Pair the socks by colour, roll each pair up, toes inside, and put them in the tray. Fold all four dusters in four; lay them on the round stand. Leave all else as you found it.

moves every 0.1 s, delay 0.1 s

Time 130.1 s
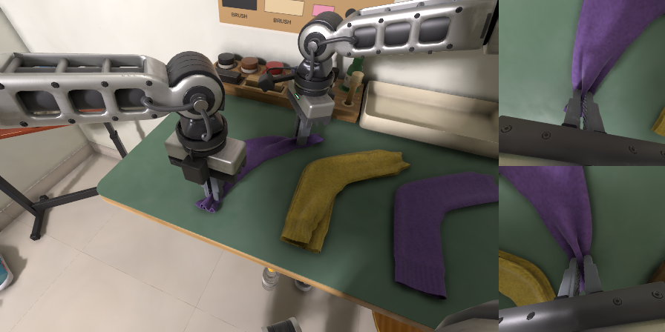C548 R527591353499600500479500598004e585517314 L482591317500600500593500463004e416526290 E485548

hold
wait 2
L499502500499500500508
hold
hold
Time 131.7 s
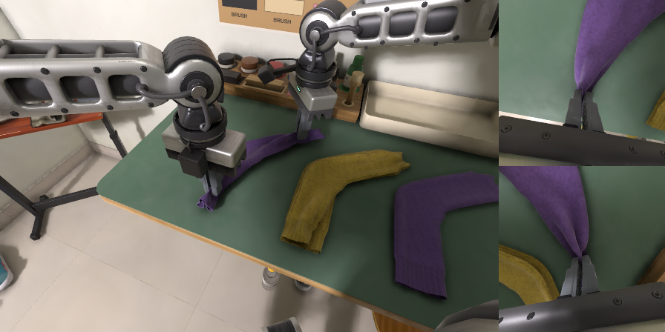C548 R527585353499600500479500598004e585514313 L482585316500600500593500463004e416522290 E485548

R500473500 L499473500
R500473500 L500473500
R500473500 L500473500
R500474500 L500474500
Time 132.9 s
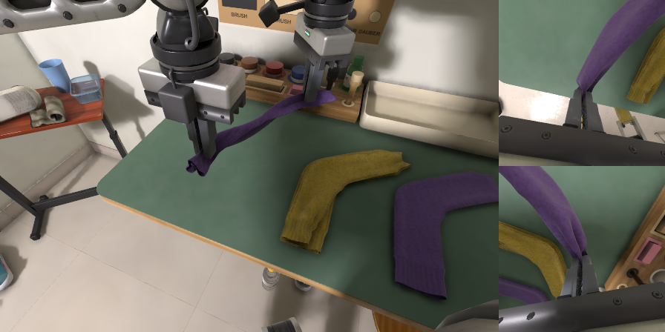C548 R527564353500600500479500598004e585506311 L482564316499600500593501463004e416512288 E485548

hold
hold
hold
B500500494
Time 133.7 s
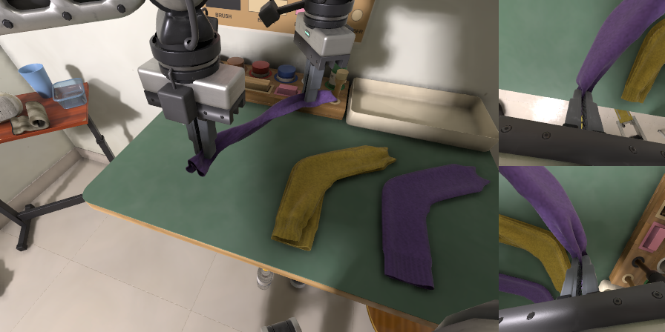C548 R527564353500600500479500598004e586506311 L482564316499600500593500463004e416512288 E485548

B500500437
B500500430
R501500499 B500500426
L500500500501501500500 B500500426
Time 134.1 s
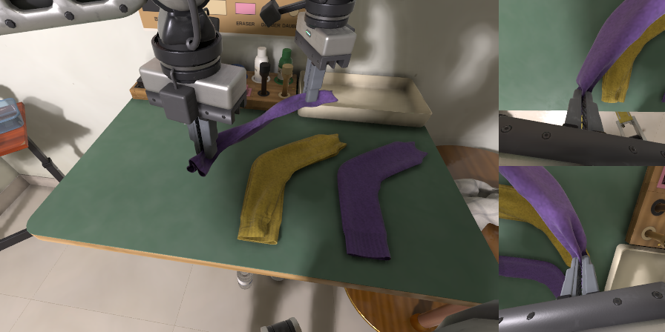C548 R527564353500600500479500598004e586506310 L482564316499600499593501463004e416512288 E485548

R500500500 B500500427
L500500500500500500500 B500500431
B500500438
B500500447
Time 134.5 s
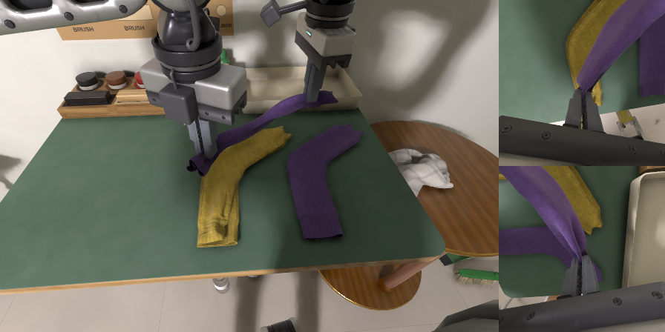C548 R527564353500600500479500598004e584506312 L482564316499600500593501463004e415512286 E485548

B500500458
R499500500 B500500470
L499500500 B500500483
R498500500 L498500500
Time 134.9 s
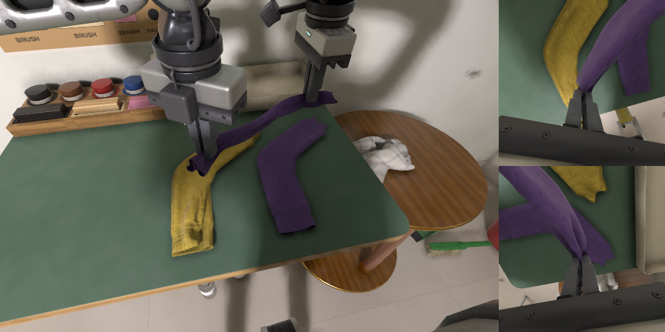C548 R527564353500600500479500598004e585506311 L482564316499600500593501463004e416512288 E485548

hold
hold
hold
hold
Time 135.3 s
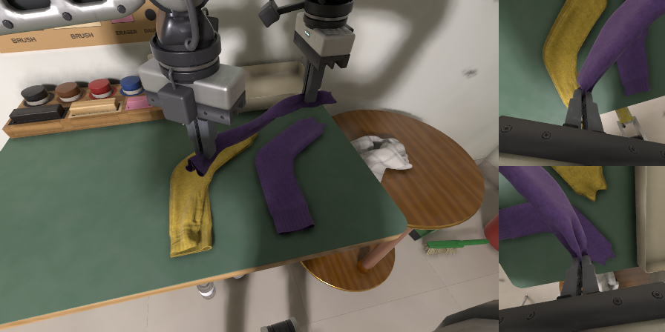C548 R527564353500600500479500598004e585506311 L482564316499600500593501463004e416512288 E485548

hold
R500500502500498500500 L502500499500498500500
R499500504500496500500 L505500498500496500500
R499501506500494500500 L508501496500494500500
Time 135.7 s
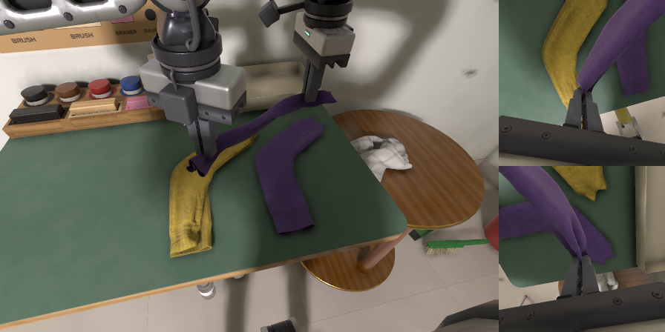C548 R527564353500600500477500597004e585506311 L483564316499600500594501465004e416512288 E485548

R499501508500492500500 L510501496500492500500
R498501509500490500500 L511501496500490500500
R497501509500490500500 L512501496500490500500
R497501509500490500500 L513501495500490500500
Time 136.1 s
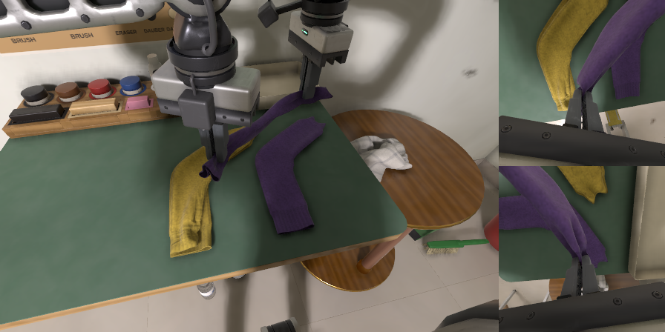C548 R526564357500600500465500594004e583507312 L487564314499600500597501477004e419512289 E485548

R497501509500490500500 L513501496500490500500
R497501508500490500500 L513501496500490499500
R497501507501490500500 L513501496500490499500
R497501508501490500500 L514501497500490500500
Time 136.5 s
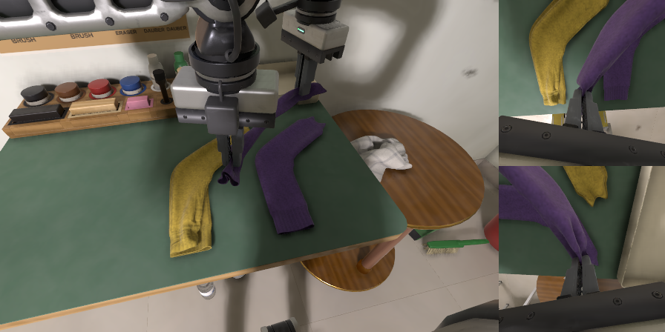C548 R525565360500600500451500587004e580508314 L493565312500600500600500492004e424511290 E485548

R497501508500490500500 L514502498500490500500
R496501508500490500500 L515502498500490500500
R495501507500490500500 L516501497500490500500
R495501507500490500500 L516501498500490500500
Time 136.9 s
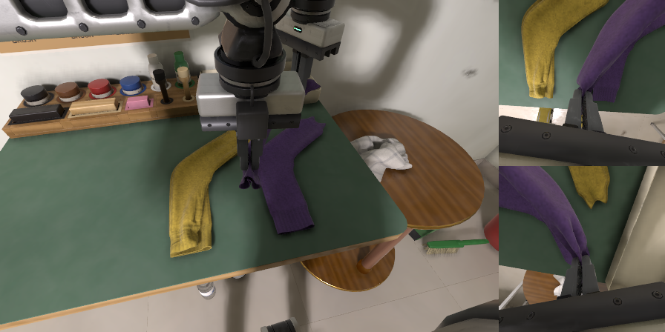C548 R523565364500600500437500577004e576509316 L500565311500600500600500509004e431510292 E485548

R495502506500490500500 L515502499500490499500
R497506504500492500500 L512506499500492499500
R500511502500494500500 L508511498500494500500
R501517500 L505518498
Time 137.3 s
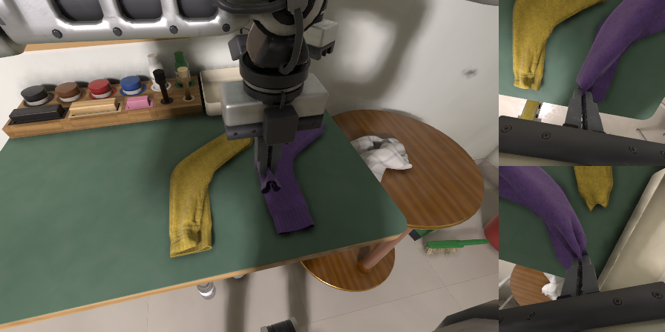C548 R522567366500600500428500570004e574510317 L505567311500600500598500520004e435511293 E485548

R503523499 L503522499
R504525499 L503524499
R506524499e506507499 L505524499
R509522497e508505498 L509523498
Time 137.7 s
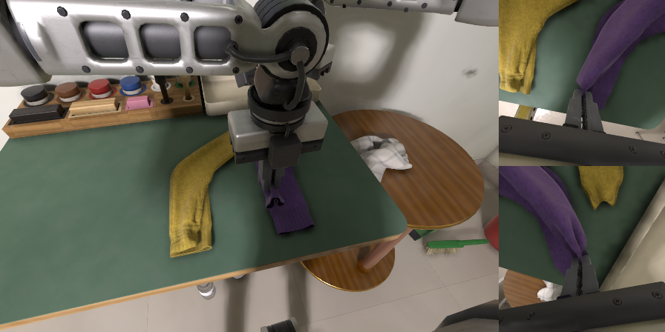C548 R523577366500600500427500569004e576514317 L507577310500600500598500522004e436515294 E485548

R513520496 L513520496
R516518496 L515517495
R516515496 L515515495
R513511496 L513511497
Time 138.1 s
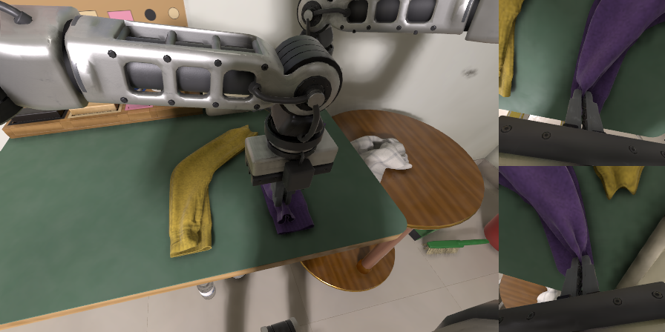C548 R529586364500600500427500569004e582518316 L513586308500600500598500522004e443520295 E485548

R510507497 L510507497
R505503498 L505503498
hold
R500500500 L500500500
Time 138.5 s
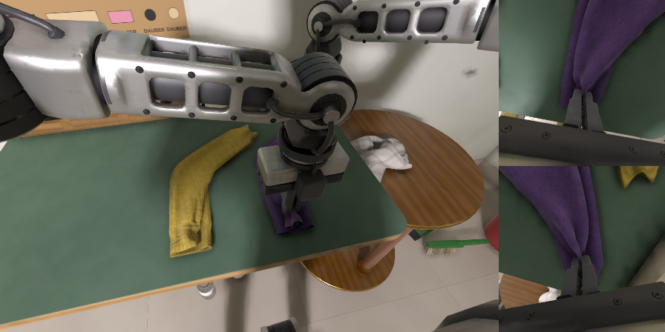C548 R532588363500600500427500569004e584518315 L516588307500600500598500522004e446521295 E485548

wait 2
R500503500 L500502500
R500505501 L500505500
R500506501 L500506500501499500500
R500506500 L500506500
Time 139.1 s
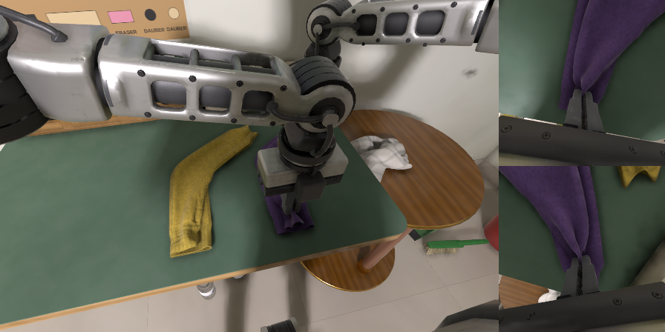C548 R532590363500600500427500569004e584519315 L516590307500600500597500522004e446522295 E485548

R500504500500499501500
hold
R500500500500500500500
hold
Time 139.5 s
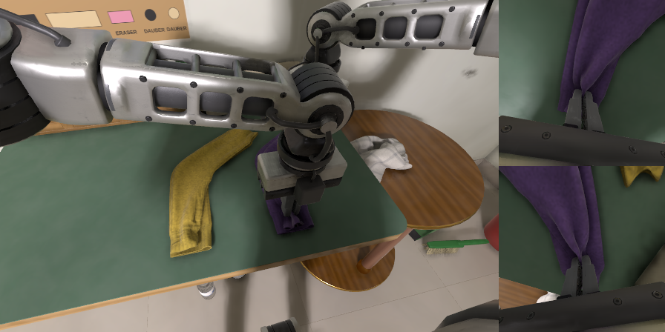C548 R532591363499600500427500568004e584520315 L516590307500600501597500523004e446523295 E485548

hold
R500501500500500500540 L500501500500500500540
R500501500500500500540 L500501500500500500540
R500501500500500500540 L500501500500500500530
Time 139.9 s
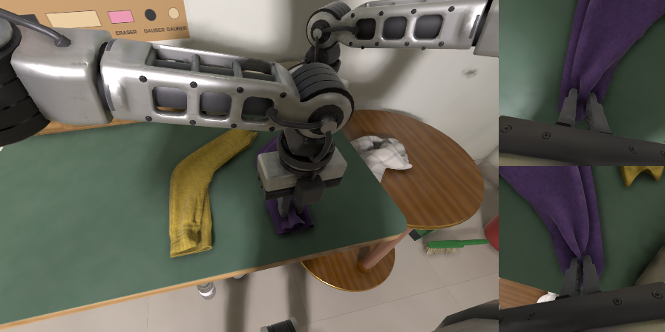C548 R532591363500600500427500568037e584520315 L516591307500600501597500523044e446523295 E485548

R500500500500500500511
hold
hold
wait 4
R500494500500500500490 L500492500499500500540
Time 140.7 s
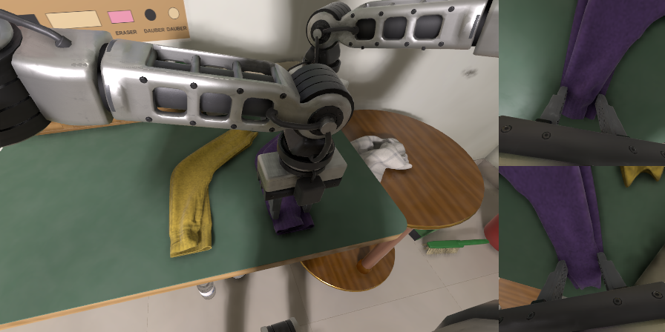C548 R532591363500600500427500568048e584520315 L516591307500600501597500523046e446523295 E485548

R500488500500500500490 L500483500499500500540
R500480500 L500475501500500500540
R500477499501502500500 L499471501500501500531
R499481499501507500500 L496475501501502500500
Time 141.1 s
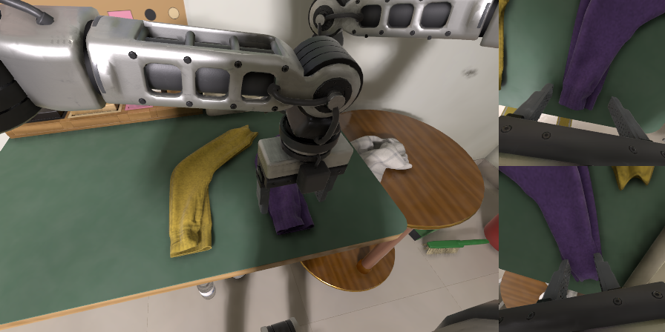C548 R532584363500600500427500569038e584518314 L516583307500600500597500522103e445520295 E485548

R497488500500513500500 L492483500
R494493501499515500503 L487489500501502501500
R492493500500516500500 L482490499502502501500
R490494500500516500500 L477491499502502500500
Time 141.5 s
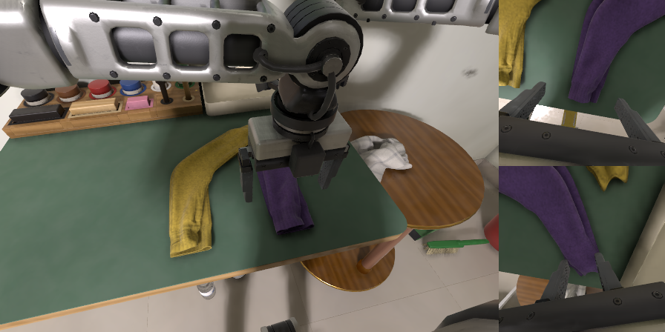C548 R530579363500600500444499583041e583515314 L510575307499600502598500519110e440514294 E485548

R488495500500516500500 L473492499502502500500e474490495
R487496500500516500500e489492503 L470493499502502501500
R488496499500516500500e489492503 L468494498501502501500
R487496500500515500500e490496503 L466495497501502500500
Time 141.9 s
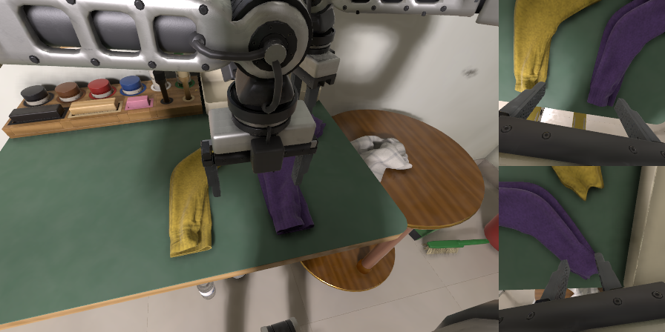C548 R525577363500600501463499593041e580513315 L499572307499600505599500516110e431511292 E485548

R486498500500515500500 L465496497501502500500
R486498499500516500500 L466496497502503501500
R486499499500516500500 L467496497502503501500
R487499499499515500500 L469497497502502501500
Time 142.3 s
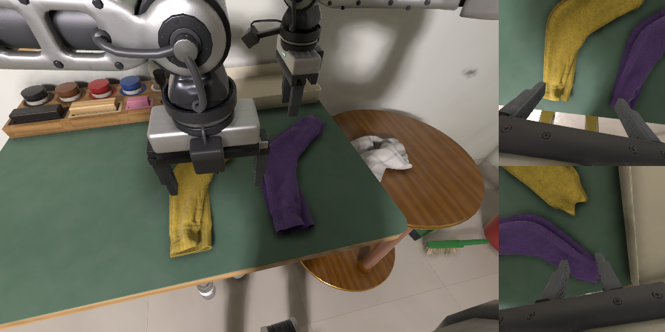C548 R519576363500600500489500599041e574511317 L483570306499600508599500512110e413510286 E485548

R486500499499515501500 L470497498501502500500
R486501499499516501500 L470497498501503500500
R484502498498516501500 L470497497502504500500
R483503498498515501500 L469498496502504501500
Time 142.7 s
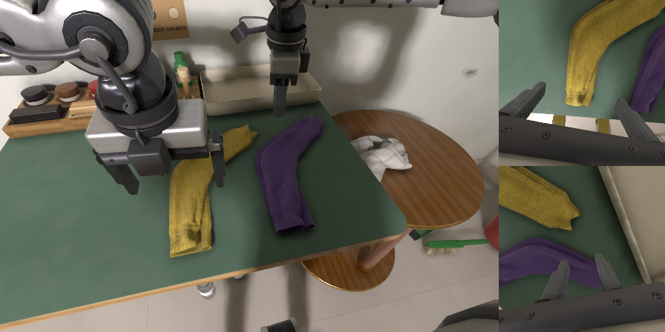C548 R513576362499600499510501600041e571511318 L471568305500599510600499508110e403510281 E485548

R482503498498515501500 L468498496502504501500
R482504498498516501500 L468498496502504500500
R482504497498516500500 L468498496502504500500e474502473
R483505497498515500500 L467498496502503500500e477502472
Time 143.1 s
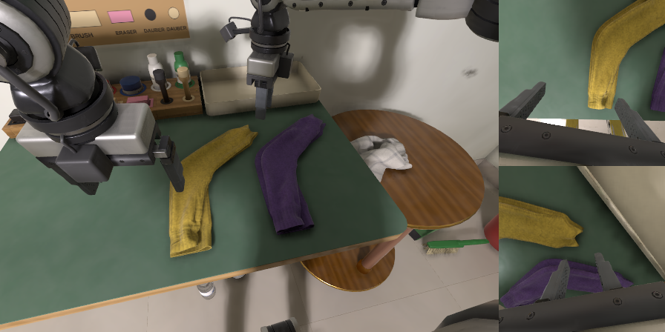C548 R505577361497600496533505594041e565512320 L457568303500599513600499502110e391512271 E485548

R485505498498515501500 L466498496502503500500e476504469
R487505499498516501500 L466499495502504501500
R488505498498516501500 L466499495502504501500
R491506499498515501500 L465499495502503500500
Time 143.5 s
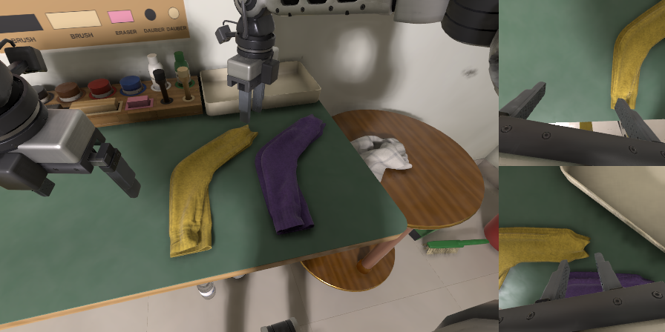C548 R499580360495600494554508584041e559513321 L442567301501599517600500496110e380514258 E485548

R494506499499514501500 L465500494502503500500
R497506499499509501500 L464500493502504500500
R499506500499504500500 L463500493502504500500
R500507500 L462501493502503500500
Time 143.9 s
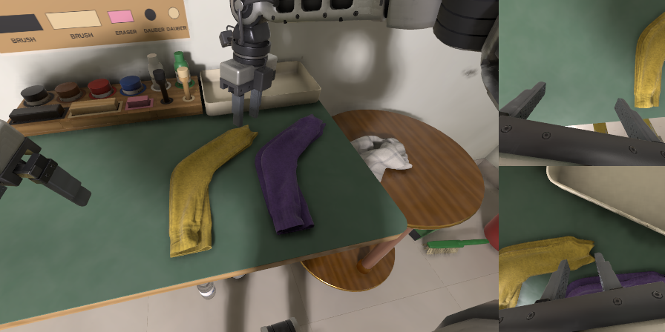C548 R497582360493599492567510573041e558515322 L427567299502598520600499491110e373519242 E485548

R500508500 L462501492503503500500
R501509500 L464502492503503500500
R500508500 L467502493502503500500
R500507500 L473502494502503500500
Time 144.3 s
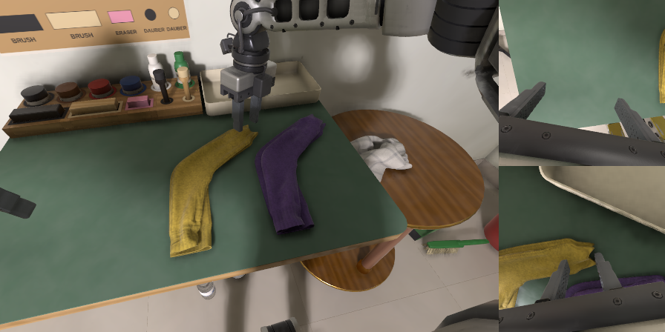C548 R497586360493599492568510573041e557516322 L411567295504597524599499486110e369524225 E485548

R500505501 L481501496
L490500498
L497500499500500501500
hold
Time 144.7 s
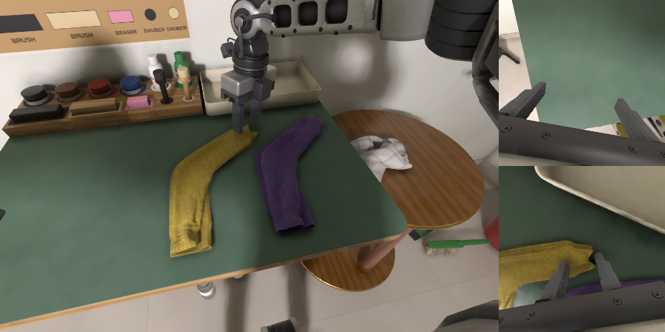C548 R497587360493599492568510573041e557517322 L404568294505597525599500484110e369526216 E485548

L500500500
R500501499
R499505498
R498509498
R497510497
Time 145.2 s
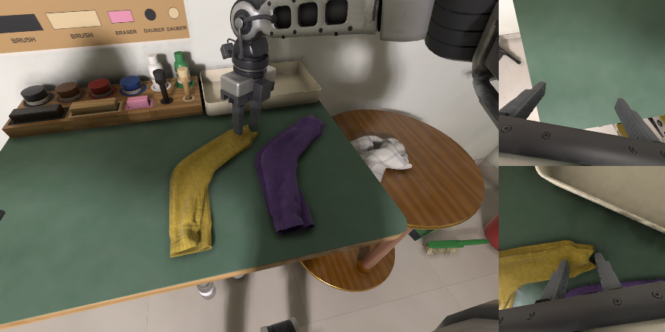C548 R496589360493599492568510573041e557518322 L404568294504597525599500484110e369526217 E485548

R497509498
R498507498501501501497
R499505499500500501509
R499504498
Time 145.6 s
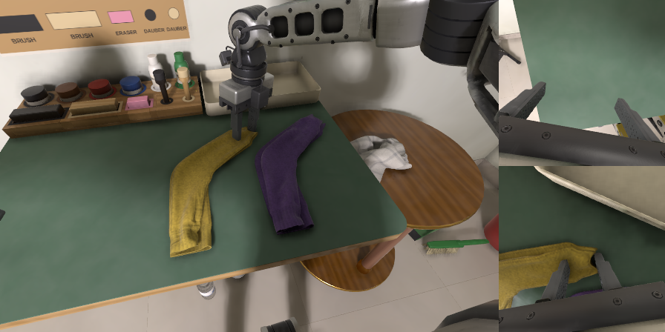C548 R496591359493600494569509572040e557519323 L404568294504597525599500484110e369526217 E485548

R499503499
R499503499499500500500
hold
R499502499
hold
R499503499
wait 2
R499503498499500500497
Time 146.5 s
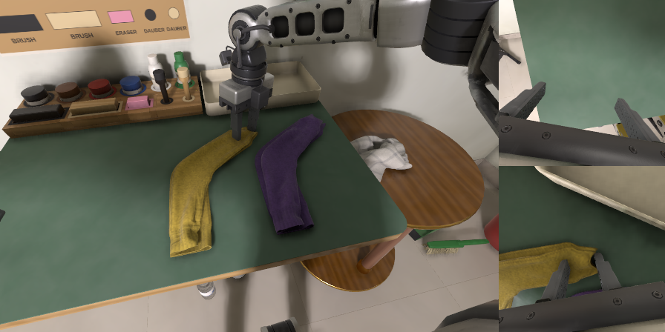C548 R496591359493600493568510572040e557519323 L404568294504597525599500484110e369526217 E485548

R499503498499500500496
R498503498
R498503497499499501497
R498503497
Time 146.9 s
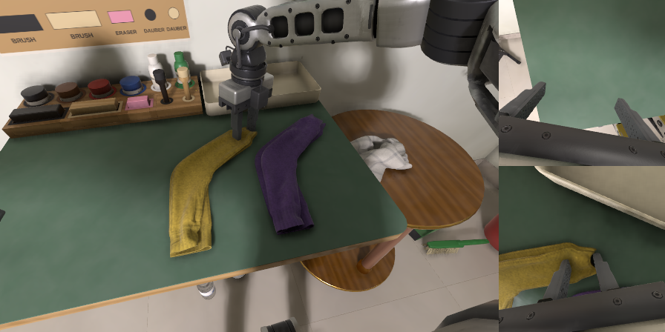C548 R495591359493600493568510572034e557519323 L404568294504597525599500484110e369526217 E485548

R498503497499500500497
hold
R498503497499500500497
R498503497
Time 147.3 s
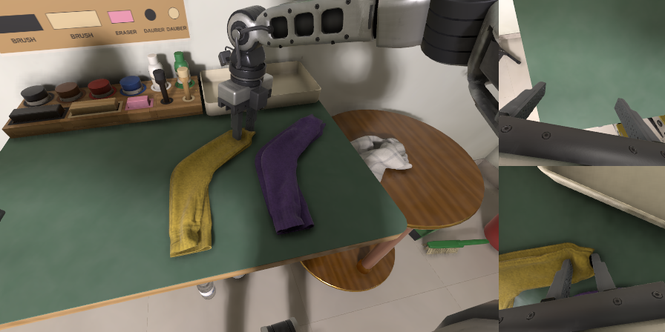C548 R495591359493600493569510572029e557519323 L404568294504597525599500484110e369526217 E485548

R498503497499499500497
R498503496
R498503497499500500497
R498503497
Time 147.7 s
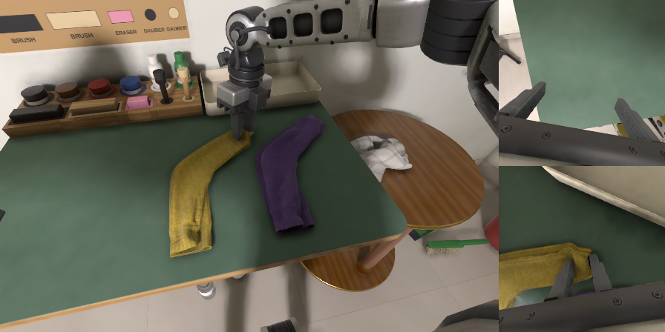C548 R494591358493600493568510572023e556519323 L404568294504597525599500484110e369526217 E485548

R498503497499500500497
hold
R499504497500499500497
hold
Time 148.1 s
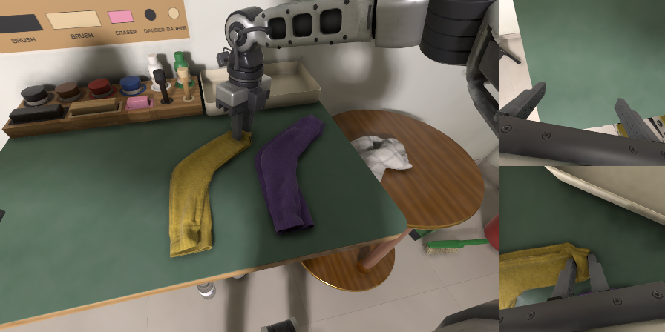C548 R494591358493600493568510572018e556519323 L404568294504597525599500484110e369526217 E485548

R499503498499500500497
hold
R500504499499500500497
hold
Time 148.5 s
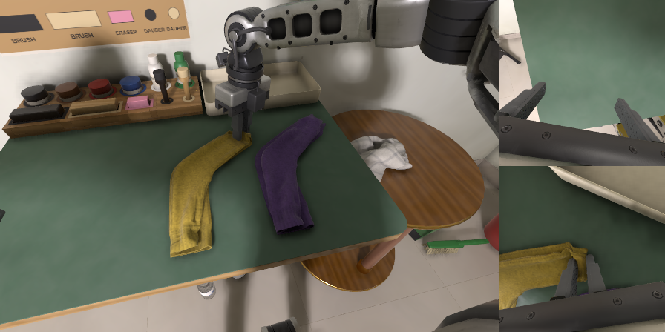C548 R494591357493599493568510572013e556519323 L404568294504597525599500484110e369526217 E485548

R501503500500500500497
hold
R501504500500500500497
hold
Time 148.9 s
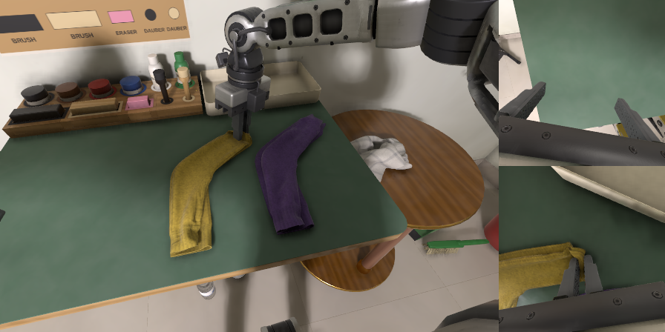C548 R494591357492599493568511572006e556519323 L404568294504597525599500484110e369526217 E485548

hold
R501502500501500498500
R501500500502500496500
R501498501504500495496
R501495501505499494500
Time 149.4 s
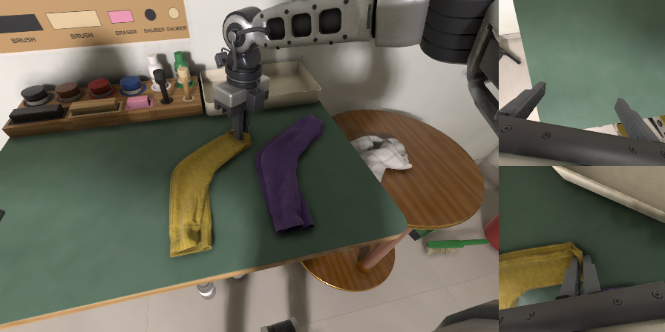C548 R494591357494600494568508572006e556518322 L404568294504597525599500484110e369526217 E485548

R501494500506499494500
R500494499507500493500
R499495499507500493500
R499495499506500494508
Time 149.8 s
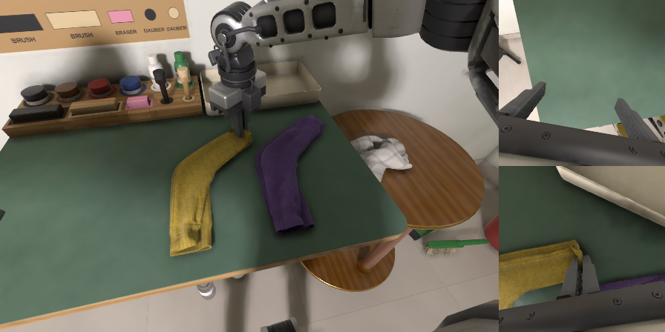C548 R494589357505600504568494573005e552513322 L404568294504597525599500484110e369526217 E485548

R499496499506500494500
R499496499507500494508
R498496499507500494500
R498497498506500494500
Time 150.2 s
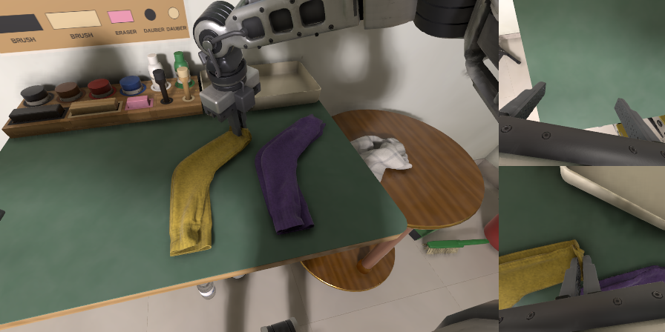C548 R493587356513598513567482572006e549511321 L404568294504597525599500484110e369526217 E485548

R499497498506500493500
R498497498507500494500
R498498497507500494500
R498498497506499494500
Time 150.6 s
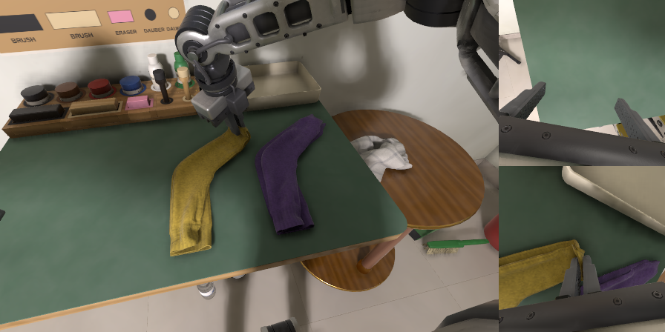C548 R493585356522595522565469569006e544508320 L404568294504597525599500484110e369526217 E485548

R498498498504500496500
R499499499503500497500
hold
hold
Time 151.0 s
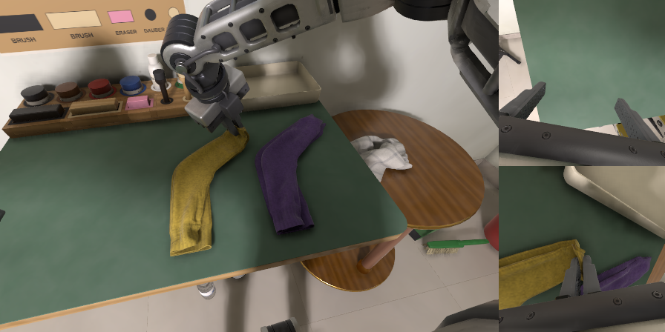C548 R492585355528592529562460567006e540506319 L404568294504597525599500484110e369526217 E485548

hold
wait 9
R499500499502500499500
R498500499503500498500
R498499498504500496500
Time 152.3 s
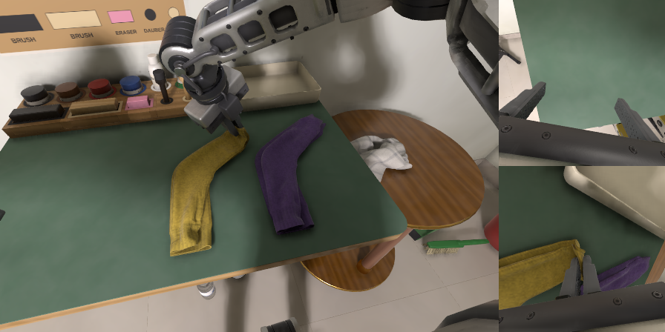C548 R492585355529591530562458567006e539506319 L404568294504597525599500484110e369526216 E485548

R498499498505500495500
R497499497506500495500
R497499497506500495500
R496499497507500494500
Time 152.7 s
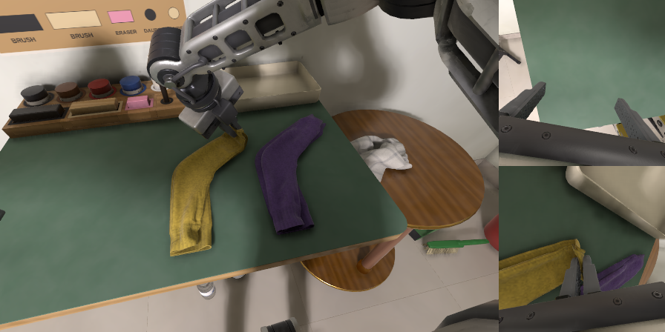C548 R491584353535586537558449563006e533505317 L404568294504597525599500484110e369526217 E485548

R496499496507500494500
R496498496506500495500
R496498496506500495500
R496499496506500494500
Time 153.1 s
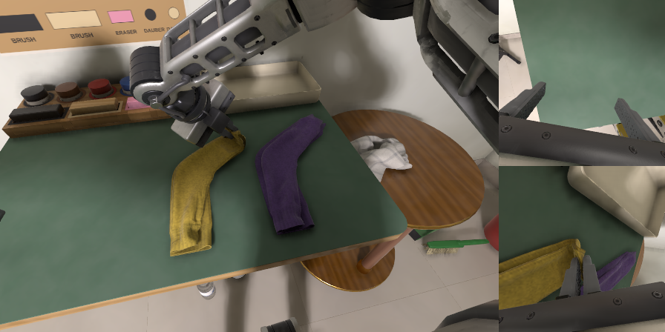C548 R489584352541579544554439558006e528505316 L404568294504597525599500484110e369526217 E485548

R496500495506500494500
R496502495506500495500e487507497
R495504495506500495500e486512498
R495506495506501494500e487515498
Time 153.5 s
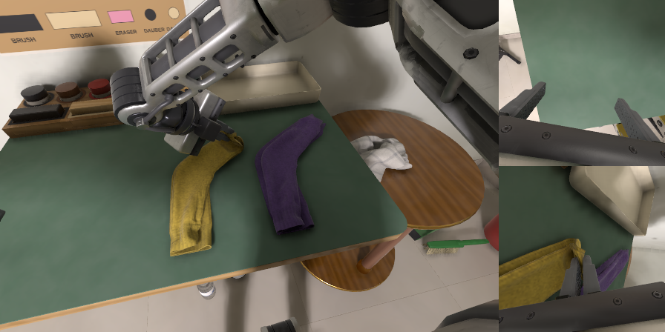C548 R487584350548570552548429551006e520508314 L404568294504597525599500484110e369526217 E485548

R495506495506500494500e487515498
R496505496504500496500e492512499
R497504497503500498500e495508499
Re498505500
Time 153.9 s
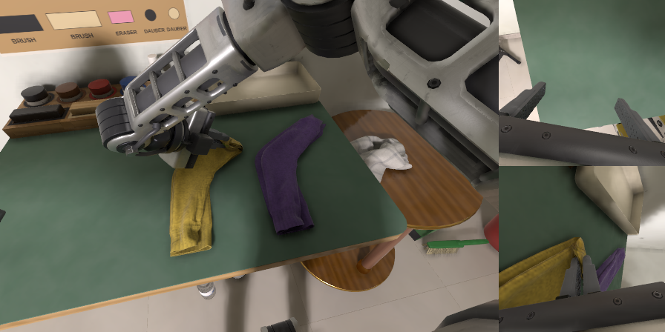C548 R485586348553563557543422546006e517513313 L404568294504597525599500484110e369526217 E485548

R500501499501500499500
R500500500
hold
R500500500
